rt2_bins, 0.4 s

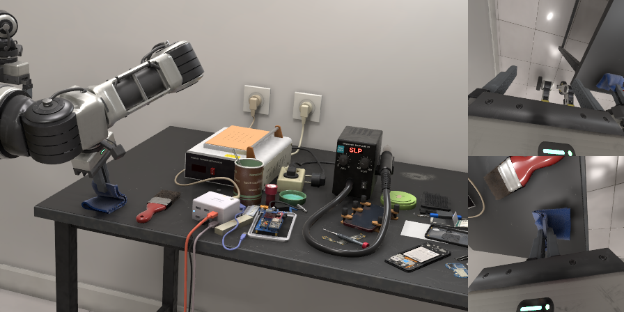R 465 -86 806, 40 -3 -92, -92 6 -40, 6. L 517 212 932, 0 0 -100, 0 -100 0, 110. Camera -1005 -901 1447, 90 31 -32, 34 -94 5

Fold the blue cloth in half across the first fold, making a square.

0 114 129 115 127 98 129 246 128 128 128 128 128 128 0
